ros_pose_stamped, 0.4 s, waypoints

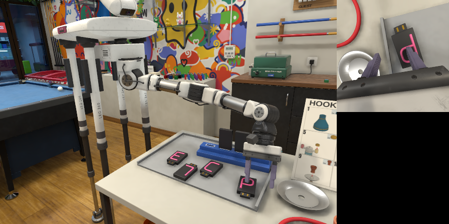R 949 -7 39, 16 -40 -90, -97 -24 -7, 64. Base. Camera 1197 -616 477, -71 64 -30, 68 73 -4
pose: {position: {x: 0.9494, y: -0.0072, z: 0.0395}, orientation: {x: 0.765, y: -0.606, z: 0.192, w: 0.106}}
gripper: {position: 0.0636}
base: {forward: 0.0000, left: 0.0000, turn_left: 0.000}

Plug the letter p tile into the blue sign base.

pose: {position: {x: 0.9234, y: -0.0015, z: 0.0526}, orientation: {x: 0.768, y: -0.603, z: 0.179, w: 0.119}}
gripper: {position: 0.0637}
base: {forward: 0.0000, left: 0.0001, turn_left: 0.000}
